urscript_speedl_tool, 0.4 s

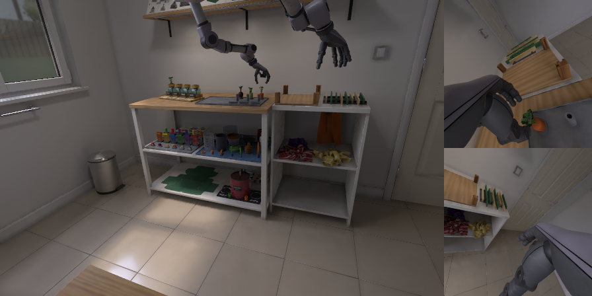R 442 75 1052, 0 100 0, 89 0 46, 96, tips 15 -12 123, 26 105 124, 5 106 125, -16 106 122, -40 102 103. L 275 215 1765, 0 100 0, -100 0 5, 49, tips 15 -15 124, 23 -79 125, 5 -79 125, -11 -40 66, -27 -37 60. Base. Camera 1206, -2 37 93, 100 6 0

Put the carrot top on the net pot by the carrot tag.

speedl(in_tool([0.000, 0.000, 0.000, 0.00, 0.00, 0.00]), a=5) # right
rq_move(0) # right
set_thumb([0.000, 0.000, 0.000]) # right
set_index([0.000, 0.000, 0.000]) # right
set_middle([0.000, 0.000, 0.000]) # right
set_ring([0.000, 0.000, 0.000]) # right
set_little([0.000, 0.000, 0.000]) # right
speedl(in_tool([0.003, 0.006, 0.084, 0.00, 0.00, 0.00]), a=5) # left
rq_move(125) # left
set_thumb([-0.001, -0.002, 0.001]) # left
set_index([0.000, 0.004, 0.001]) # left
set_middle([0.000, 0.000, 0.000]) # left
set_ring([0.000, 0.000, 0.000]) # left
set_little([0.000, 0.000, 0.000]) # left
set_base([0.000, 0.000, 0.000])
